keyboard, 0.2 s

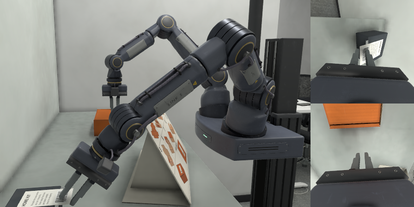R -183 279 1269, 0 100 0, 98 0 18, 14. L -198 338 608, -61 79 -5, -79 -61 -6, 19. Base. Camera 422, 0 19 98, 100 -1 0

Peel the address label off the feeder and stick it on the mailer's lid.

L> a2 x1
